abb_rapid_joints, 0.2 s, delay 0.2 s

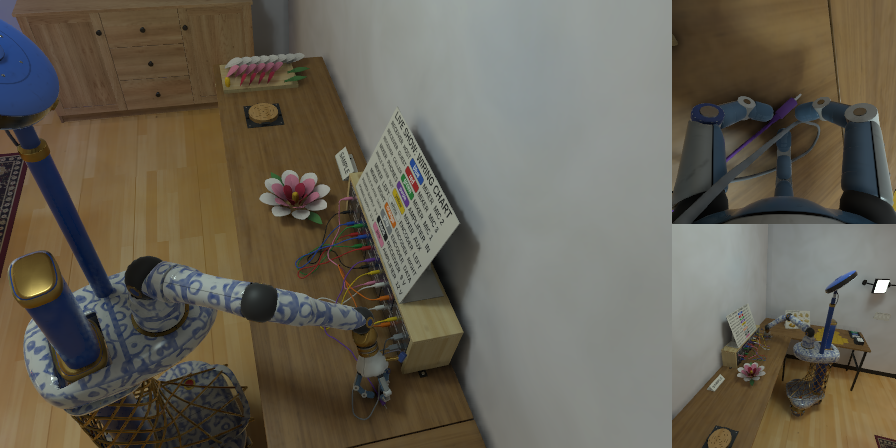R joints 55 72 36 70 91 -55 -11, 521 -475 16, -2 -57 -82, -88 -38 28, 28, tips 0 -22 133, 19 11 133, -19 11 133. Torso joints 589. Base. Camera 27 -902 1430, 38 56 -74, 86 -51 5
MoveAbsJ [55.5,72.1,36.1,70.5,90.9,-54.5,-11.2], vmax, fine, tool0;
g_MoveTo 27.8;
Set_thumb [0.0,-21.9,132.8];
Set_index [19.0,10.9,132.6];
Set_middle [-19.1,10.8,132.8];
Set_torso [589.4];
Set_base [0.0,0.0,0.0];

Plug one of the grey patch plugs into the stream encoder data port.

MoveAbsJ [55.1,73.1,35.7,69.8,90.5,-54.1,-10.7], vmax, fine, tool0;
g_MoveTo 28.0;
Set_thumb [0.0,-22.5,132.9];
Set_index [18.8,11.4,133.1];
Set_middle [-19.3,11.0,133.0];
Set_base [0.2,-0.1,0.0];
